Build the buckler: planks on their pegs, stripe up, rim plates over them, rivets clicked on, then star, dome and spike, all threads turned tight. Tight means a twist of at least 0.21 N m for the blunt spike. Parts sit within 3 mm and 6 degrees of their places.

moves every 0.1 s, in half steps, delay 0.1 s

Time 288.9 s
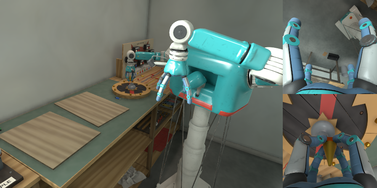C523 R485636634500600500411500545020t500483622i517500622m500517622r483500622e556582636 L533565407499600500435499576126t500573623i573500623m500427623r427500623e601531388

R510496527500482500500
R503498510502492500500
hold
hold
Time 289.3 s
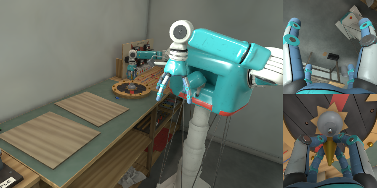C523 R487636639500600500406500534020t500483622i517500622m500517622r483500622e559580637 L533565407499600500435499576126t500573623i573500623m500427623r427500623e601531388

Ri483499491r517499491
Ri483499491r517499491
Ri483499491r517499491
Ri483499491r517499491
Ri483499491r517499491
R500498500i483498491r517498491
Ri483498491r517498491
Ri483498491r517498491
R500498500i483498491r517498491
Ri483498491m499483491r517498491
Ri483498491m499483491r517498491
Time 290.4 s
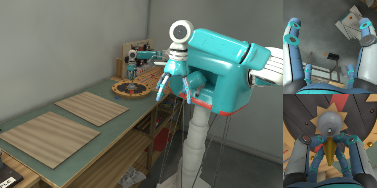C523 R487636639500600500406500534020t500483622i517500622m500517622r483500622e559580637 L533565407499600500435499576126t500573623i573500623m500427623r427500623e601531388

R502502498i483498491m499483491r517498491
R503504494498500500500i483498491m499483491r517498491
R505506493i483498491m499483491r517498491
R505506493i483498491m499483491r517498491
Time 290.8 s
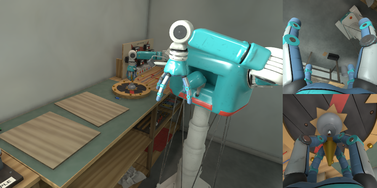C523 R487637638500600499406500534020t500483622i517500622m500517622r483500622e559580636 L533565407499600500435499576126t500573623i573500623m500427623r427500623e601531388

R505506493498500500500i483498491m499483491r517498491
R505506493i483498491m499483491r517498491
R503508494i483498491m499483491r517498491
R502508496i483498491m499483491r517498491
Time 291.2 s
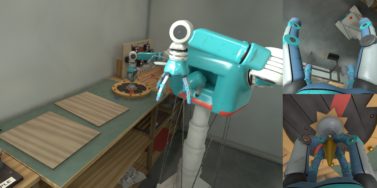C523 R489639636500600498406501534020t500483622i517500622m500517622r483500622e560581636 L533565407499600500435499576126t500573623i573500623m500427623r427500623e601531388

R502508498i483498491m499483491r517498491
R502510500i483498491m499483491r517498491
R502510500i483498491m499483491r517498491
R500510502i483498491m499483491r517498491
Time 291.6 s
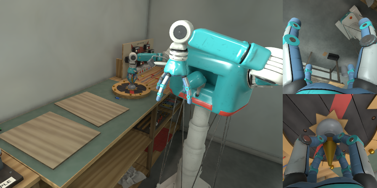C523 R489641636500600498406500534020t500483622i517500622m500517622r483500622e561582636 L533565407499600500435499576126t500573623i573500623m500427623r427500623e601531388

R500508502i483498491m499483491r517498491
R500506500i483498491m499483491r517498491
Ri483498491r517498491
Ri483498491m499484491r517498491
R500498500i483498491m499484491r517498491
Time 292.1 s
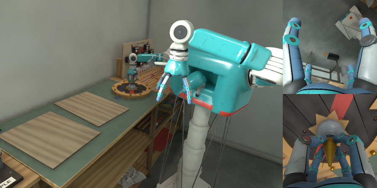C523 R489643636500600498406500534020t500483622i517500622m500517622r483500622e560583636 L533565407499600500435499576126t500573623i573500623m500427623r427500623e601531388

Ri483498491r517498491
Ri483498491m499483491r517497491
Ri483497491m499484492r517497491
Ri483497491m499484492r517497491
Ri483497491m499484492r517497491
R500500500500502500500i483497491m499484492r517497491
R500500500500506500500i483497491m499484492r517497491
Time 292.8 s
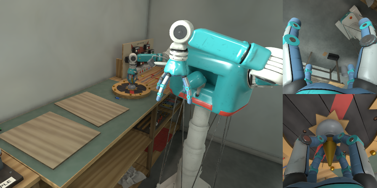C523 R489643636500600498406501534020t500483622i517500622m500517622r483500622e561583636 L533565407499600500435499576126t500573623i573500623m500427623r427500623e601531388

R500500500500508500500i483497491m499484492r517497491
R500500500498508500500i483497491m499484492r517497491
R500500500498530498500i483497491m499484492r517497491
R500500500500568498500i484497491m499484492r517497491
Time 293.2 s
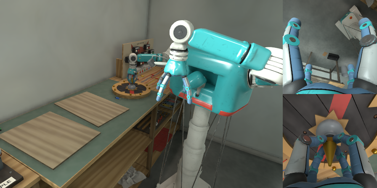C523 R489643636500600498409501540020t500483622i517500622m500517622r483500622e561583636 L533565407499600500435499576126t500573623i573500623m500427623r427500623e601531388

R500500500502596498500i484497491m499484492r517497491e501528490
R500498500500606500500i483497491m499484492r517497491
R500498500500608500500i484497491m499484492r517497491
R500498500500608498500i484497491m499484492r517497491e499530488
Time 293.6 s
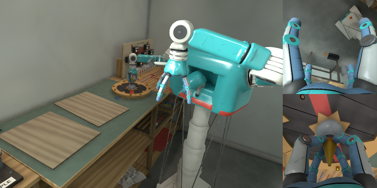C523 R489643636500600498455502589020t500483622i517500622m500517622r483500622e561588634 L533565407499600500435499576126t500573623i573500623m500427623r427500623e601531388

R500498500500606498500i484497491m499484492r517497491
R500498500500606498500i484497491m499484492r517497491e496538482
R500498500500606500500i484497491m499484492r517497491
R500498500502606500500i484497492m499484492r517497491
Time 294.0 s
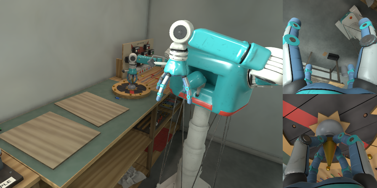C523 R489643636501600498532502595020t500483622i517500622m500517622r483500622e560595631 L533565407499600500435499576126t500573623i573500623m500427623r427500623e601531388

R500498500502606498500i484497492m499484492r517497491e497514492
R500498500500606498500t500512494i484497492m499484492r517497491
R500498500500606498500i484497491m499484492r517497491e500502500
R500498500500606500500i484497491m499484492r517497491e500494504
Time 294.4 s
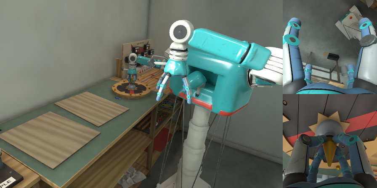C523 R489643636501600498590500544020t500483622i517500622m500517622r483500622e559599628 L533565407499600500435499576126t500573623i573500623m500427623r427500623e601531388

R500498500500606500500i484497492m499484492r517497491e500496502
R500498500500608500500i484497492m499484492r517497491e500502498
R500498500500608498500i484497492m499484492r517497491e498504498
R500498500500606498500i484497492m499484492r517497491e498498502
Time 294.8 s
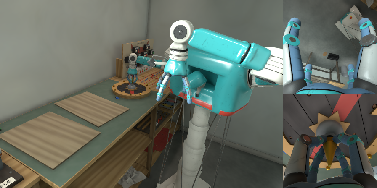C523 R489643636500600498595499468020t500483622i517500622m500517622r483500622e560599629 L533565407499600500435499576126t500573623i573500623m500427623r427500623e601531388

R500498500500608498500i484497492m499484492r517497491e498500500
R500498500500606498500i483497492m499484492r517497492e500496502
R500498500500606500500i483497492m499484492r517497492
R500498500500606500500i483497491m499484492r517497491e500500500
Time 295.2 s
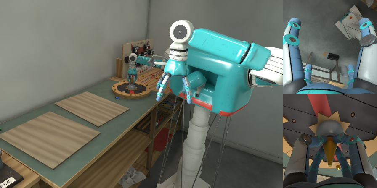C523 R489643636501600498544498410020t500483622i517500622m500517622r483500622e559599629 L533565407499600500435499576126t500573623i573500623m500427623r427500623e601531388

R500498500500608498500i483497491m499483492r517497491e500494504
R500498500500606498500i483497491m499484492r517497491e498496502
R500498500500606498500i483497491m499483492r517497491e498504498
R500498500500606498500i483497491m499483492r517497491e498504498
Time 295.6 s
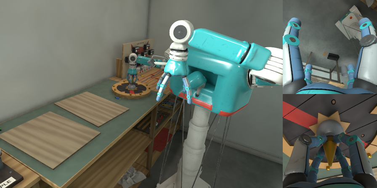C523 R489643636500600498468498405020t500483622i517500622m500517622r483500622e560599629 L533565407499600500435499576126t500573623i573500623m500427623r427500623e601531388

R498498500500606500500i483497491m499484492r517497491
R498498502500608500500i483497491m499484491r517497491
R500498502500584500500i483497491m499484491r517497491
R500498502500540498500i483497491m499484491r517497491
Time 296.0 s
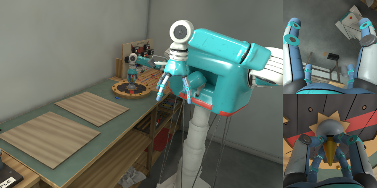C523 R489643636500600498411499455020t500483622i517500622m500517622r483500622e559602627 L533565407499600500435499576126t500573623i573500623m500427623r427500623e601531388

R498498502500510500500i483497491m499484492r517497491
Ri483497491m499484492r517497491
R500498502500500500500i483497491m499484492r517497491
Ri483497491m499484492r517497491
R500498502500498500500t500506497i491498496m499491496r509498496
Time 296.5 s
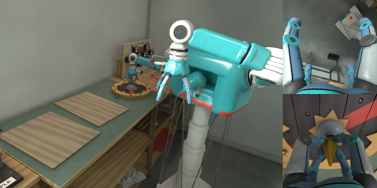C523 R489643636500600498406500465020t500483622i517500622m500517622r483500622e558604626 L533565407499600500435499576126t500573623i573500623m500427623r427500623e601531388

R500498502500494500500t500499500i499500500m500499500r501500500
R500498502500490500500t500498500i501500500m500501500r499500500
R500498500500490500500t500497500i503500500m500503500r497500500
R500500500500470500500m500503500r497500500
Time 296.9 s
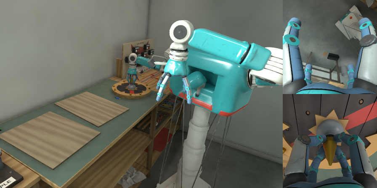C523 R489643636500600498408500460024t500481622i519500623m500518623r482500623e558603626 L533565407499600500435499576126t500573623i573500623m500427623r427500623e601531388

R500498500500432502500t500498500
R500498502500406502500
R502498500500398500500i501500500
R502498500500396500500t500501500
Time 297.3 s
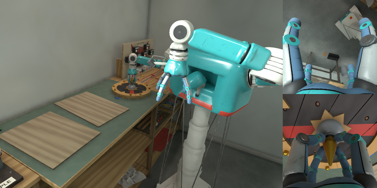C523 R489643636500600498440499420029t500479622i521500623m500521623r479500623e559599629 L533565407499600500435499576126t500573623i573500623m500427623r427500623e601531388

R500498500498396502500t500499500i502500500m500502500r498500500
R500496500498394502500t500499501e503472512
R500498500500394502500t500498501m500502500r498500500
R500498500500394502500i501500500
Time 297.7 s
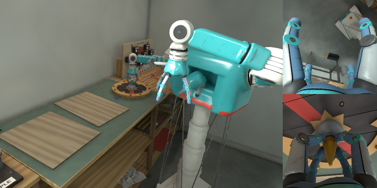C523 R489643636500600498513498401031t500478623i522500623m500522623r478500623e560591633 L533565407499600500435499576126t500573623i573500623m500427623r427500623e601531388

R502498500500394502500t500499500m500501500r499500500
R502496502500396502500t500499500i501500500e500496502
R500498500500396500500e500506498
R500498500498396500500e498504498
